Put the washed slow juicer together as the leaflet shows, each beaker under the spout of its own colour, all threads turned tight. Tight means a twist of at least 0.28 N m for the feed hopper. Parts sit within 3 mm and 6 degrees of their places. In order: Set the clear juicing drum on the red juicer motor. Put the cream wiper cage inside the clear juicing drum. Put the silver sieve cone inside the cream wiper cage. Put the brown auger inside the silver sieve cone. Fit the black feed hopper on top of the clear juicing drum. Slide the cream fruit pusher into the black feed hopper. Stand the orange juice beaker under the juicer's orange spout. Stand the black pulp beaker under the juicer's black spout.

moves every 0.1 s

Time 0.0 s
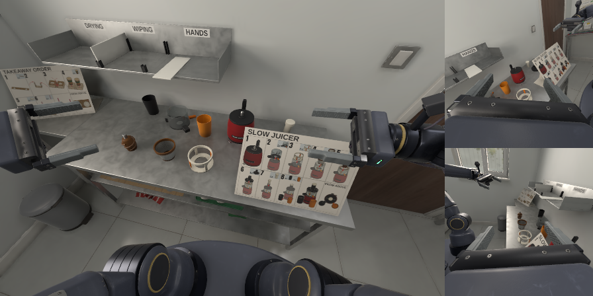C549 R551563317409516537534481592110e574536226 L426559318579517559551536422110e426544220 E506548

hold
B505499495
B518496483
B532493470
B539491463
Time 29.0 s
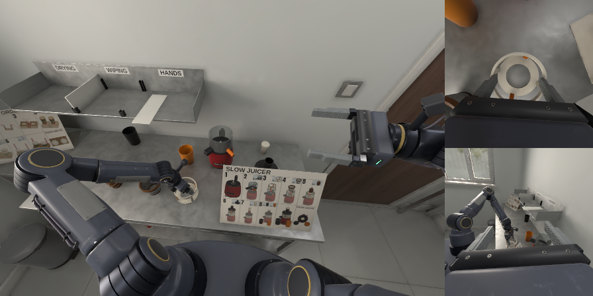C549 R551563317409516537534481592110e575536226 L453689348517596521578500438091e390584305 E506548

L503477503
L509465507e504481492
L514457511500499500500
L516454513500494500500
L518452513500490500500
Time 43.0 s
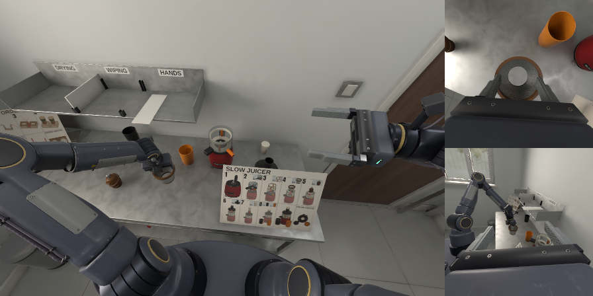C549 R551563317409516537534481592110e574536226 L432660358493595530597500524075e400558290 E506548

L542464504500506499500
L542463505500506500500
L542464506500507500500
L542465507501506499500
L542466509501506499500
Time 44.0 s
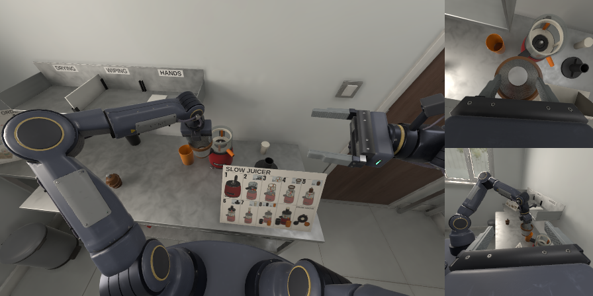C549 R551563317409516537534481592110e574536226 L479625372501595531600498501075e416556304 E506548

L538480531501506500500
L535486537500506499500
L529494543500506499500
L524501547501506499500
L517508545501506500500
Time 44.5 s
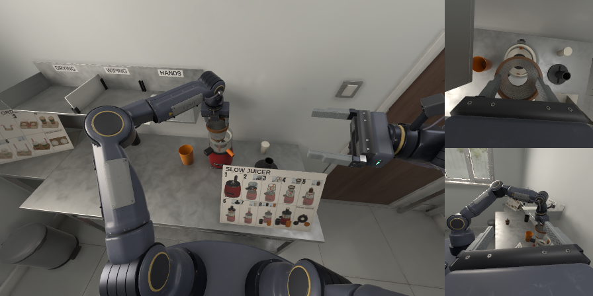C549 R551563317409516537534481592110e574536225 L496621395506595530599498489075e433566322 E506548

L511514541501505500500
L505520527501503499500
L501525512502502499500
L498530503
L498534500
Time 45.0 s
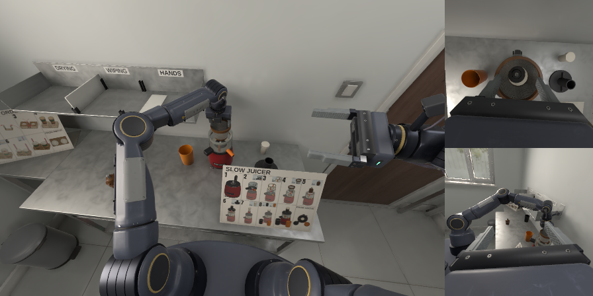C549 R551563317409516537534481592110e574536225 L498635405507595531599497484075e440577330 E506548

L499531500500500500500
L499525499
L500513498
hold
hold
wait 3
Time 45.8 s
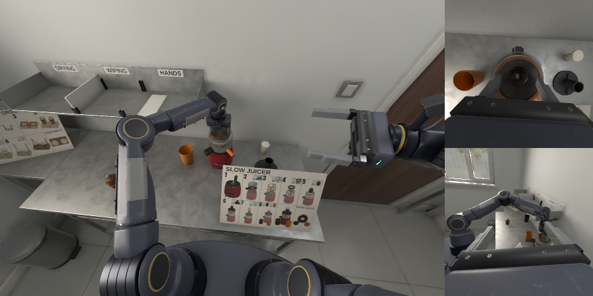C549 R551563317409516537534481592110e574536225 L498644405507595530599497484075e438580332 E506548

hold
L498498499
hold
L499499499
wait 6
L499500499
L499502499
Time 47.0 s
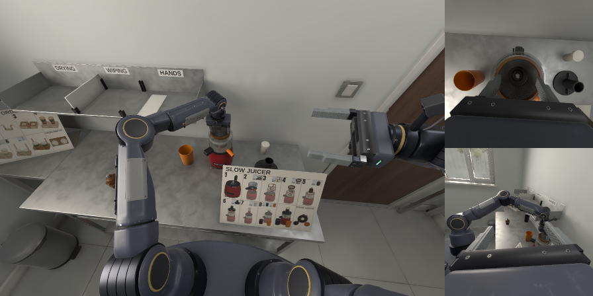C549 R551563317409516537534481592110e574536225 L498644405507595530599497484075e438580332 E506548

L499503498
L499503498
L499503499
L500504499
L500504499
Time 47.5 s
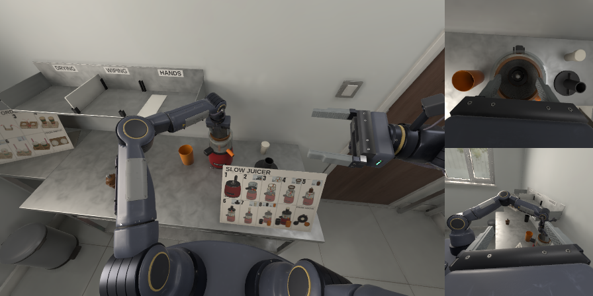C549 R551563317409516537534481592110e574536225 L498647405507595530599497485075e438581332 E506548

L500504499
L499504499
L499503499
L500503499
L500503499
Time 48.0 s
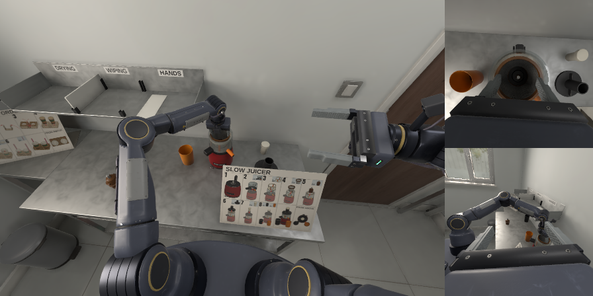C549 R551563317409516537534481592110e574536225 L498649405507595530599497485075e438582333 E506548

L500502499
hold
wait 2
L499502499500500499490
L499502499500500499490
L500502499500500500490
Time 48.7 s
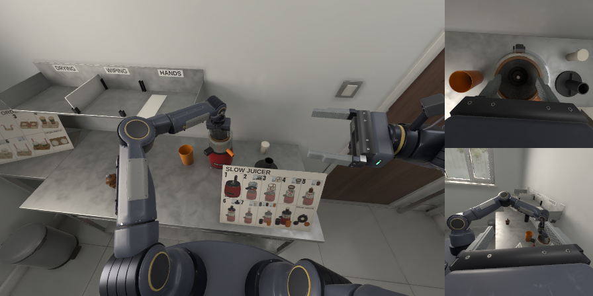C549 R551563317409516537534481592110e574536226 L498649405507595531599497485075e438582333 E506548

hold
L500500499500500499490
hold
L499499499500500500500
hold
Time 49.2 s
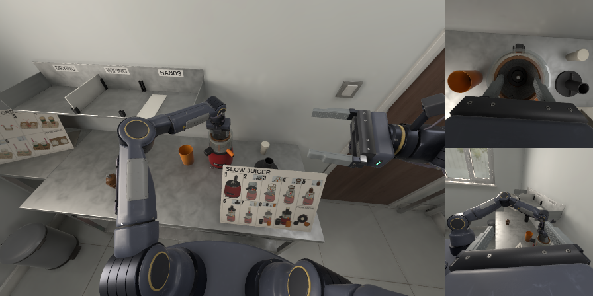C549 R551563317409516537534481592110e574536225 L498650405507595530599497485058e438583333 E506548

L500499499
L499493497
L498485494
L498482493
L498483494
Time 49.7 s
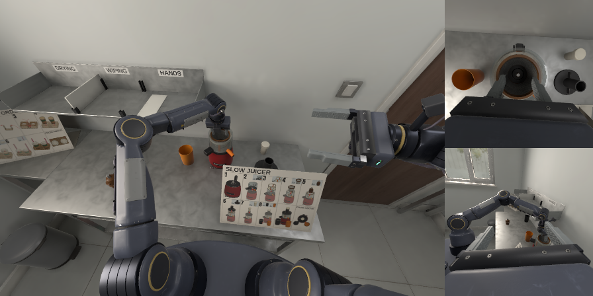C549 R551563317409516537534481592110e574536225 L498645403507595530599497485056e437580332 E506548

L499488496
hold
hold
L499499499
hold
L496496491
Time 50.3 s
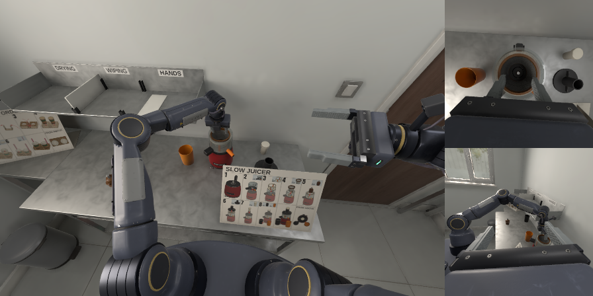C549 R551563317409516537534481592110e574536225 L497642402507595530599497485056e437578331 E506548

L491492480e483491491
L484487467
L479485458
L475485455500497500500
L471486455500494500500
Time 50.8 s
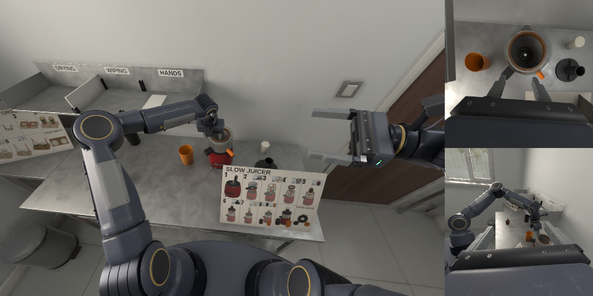C549 R551563317408516537534481592110e574536225 L488636385507595531599497486056e423567320 E506548

L466490458500492500500
L461495462500492500500
L455499467500492500500
L452503472500492501500
L451506479500492501500
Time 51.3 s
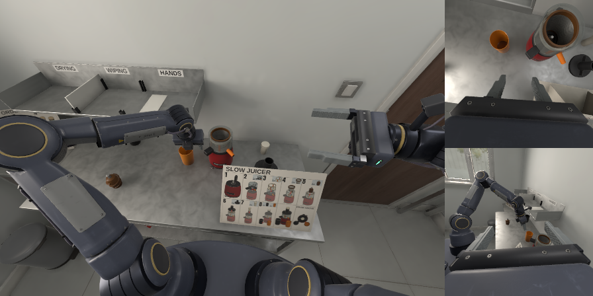C549 R551563317408516537534481592110e574536226 L466634366502594533600498501056e410554297 E506548

L448509483500491500500e486490464
L447512487500491500500
L446514490501492501500
L448514492501492501500
L448515493500492500500
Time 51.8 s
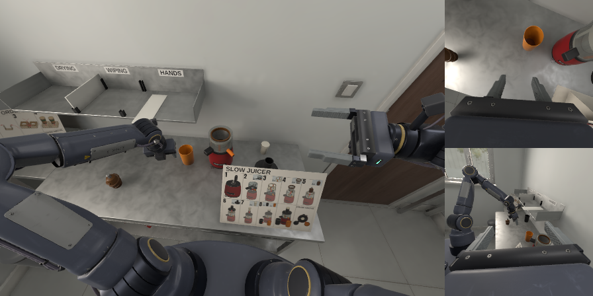C549 R551563317408516537534481592110e575536226 L437641360496594534598498517056e405549280 E506548

L448516495500492500500
L446517496501491501500
L449516497501492501500
L448516498501492501500e486510496
L447517498501491501500
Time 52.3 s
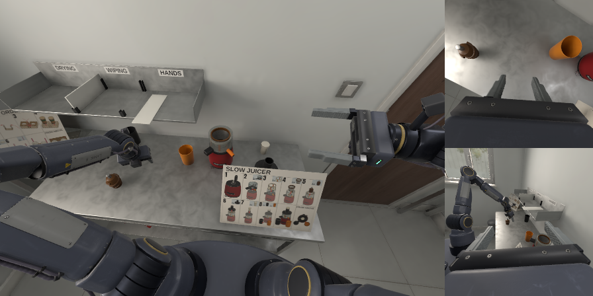C549 R551563317409516537534481592110e574536226 L408651358490594534595499532056e400552275 E506548

L447517498501491501500
L448517498500492501500
L448517499500492501500
L448517499501492501500
L448517498501492501500
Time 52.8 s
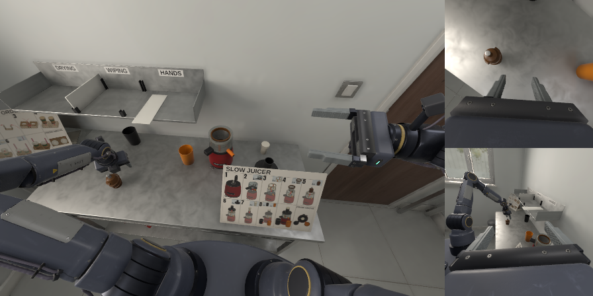C549 R551563317409516537534481592110e575536226 L380661358484593532588499547056e391560275 E506548

L448517498501492501500
L450517498501491501500
L459514499501493501500e485522501
L470511499500495501500
L483506499500497501500
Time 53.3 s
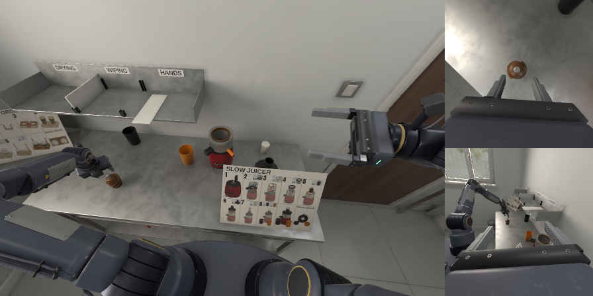C549 R551563317409516537534481592110e575536226 L356669358479593530581500558056e383572276 E506548

L495502499
L500499499
hold
hold
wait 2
L502499500
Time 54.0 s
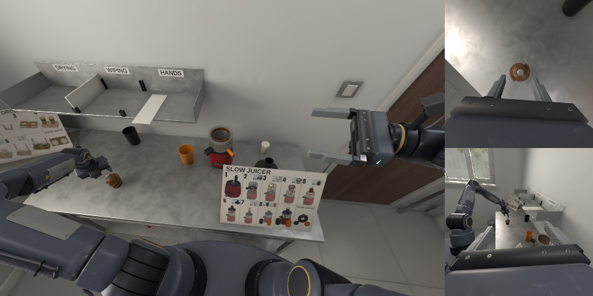C549 R551563317409516537534481592110e575536226 L354670358478593530581500559056e383572277 E506548

hold
hold
L501508503
L500518506
L498523508
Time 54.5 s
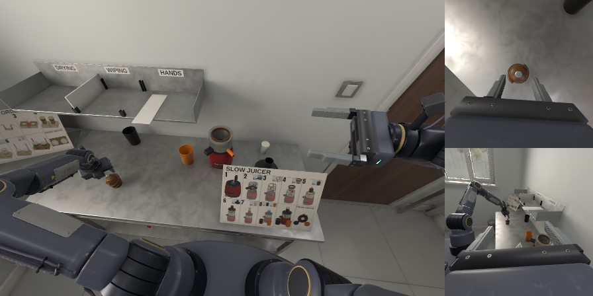C549 R551563317409516537534481592110e575536226 L354676360478593530581500559056e382575279 E506548

L495521507
L496518505
L497512503
L499506501
hold
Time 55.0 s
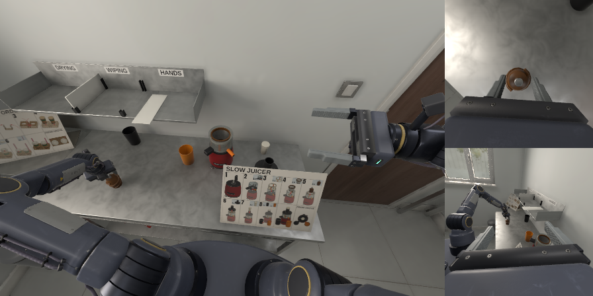C549 R551563317409516537534481592110e575536226 L352683362478593530581500559056e379582283 E506548

hold
L501499499501500500460
L501499499501500500460
L501498499500500500460
hold
L501499499500500500460
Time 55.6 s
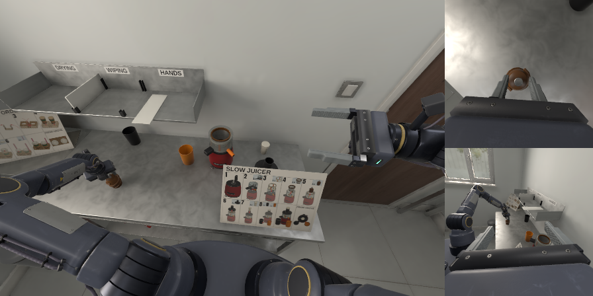C549 R551563317409516537534481592110e575536226 L352683362478593530581500559036e379582283 E506548

L500499499500500500464
hold
hold
hold
hold
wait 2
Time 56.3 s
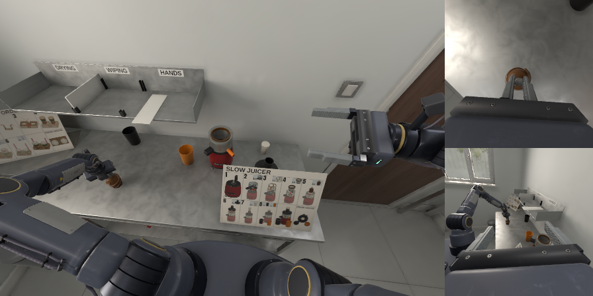C549 R551563317409516537534481592110e575536226 L352683362478593530581500559017e379582283 E506548

L505490500
L511482500500501501500
L524477502500504501500
L538476502500506500500
L547475503501507500500
